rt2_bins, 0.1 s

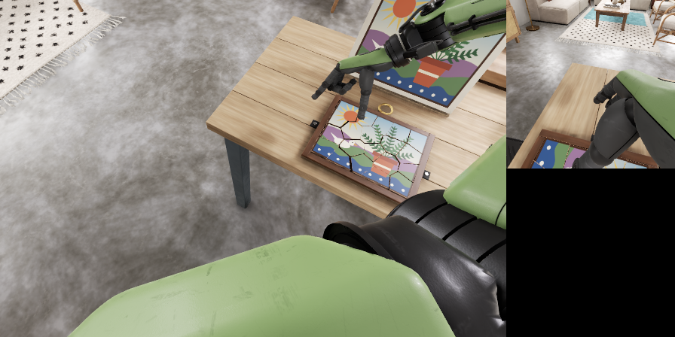R 421 -324 118, -34 35 -87, 77 63 -5, 71, tips 15 -12 123, 15 104 124, 7 43 74, -10 40 66. Base. Head -17 64. Camera 109 -19 576, 42 -13 -90, -30 -95 0

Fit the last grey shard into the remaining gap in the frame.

1 128 128 128 128 128 128 67 128 128 128 128 128 128 128 128 128 128 128 128 128 128 128 128 128
